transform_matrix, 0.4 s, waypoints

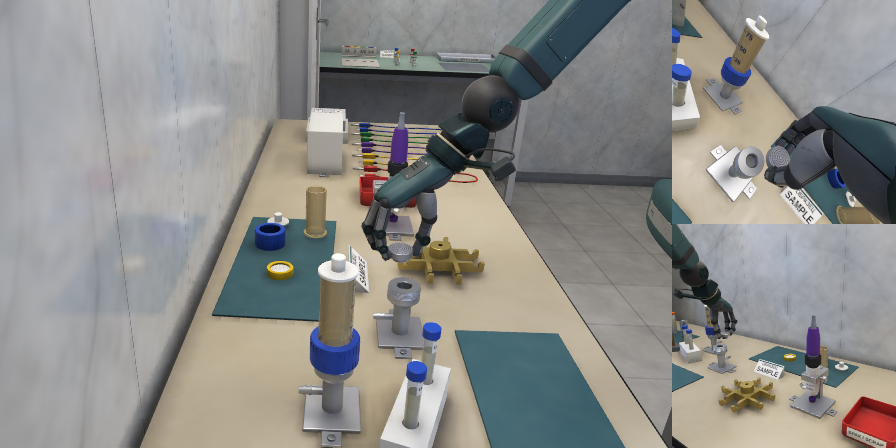R 574 170 135, 1 0 -100, 96 29 0, 31, tips 15 22 125, 22 67 126, 4 68 125. Base. Camera 591 935 514, 9 -91 -41, -99 -12 4
matrix: -0.292 0.956 0.005 0.574 0.956 0.292 -0.002 0.170 -0.004 0.004 -1.000 0.135; gripper: 0.031; thumb: 0.015 0.022 0.125; index: 0.022 0.067 0.126; middle: 0.004 0.068 0.125
base: 0.000 0.000 0.000

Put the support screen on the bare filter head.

matrix: -0.326 0.946 -0.003 0.562 0.946 0.326 -0.003 0.190 -0.002 -0.004 -1.000 0.131; gripper: 0.016; thumb: 0.016 0.037 0.122; index: 0.020 0.058 0.123; middle: 0.004 0.063 0.124
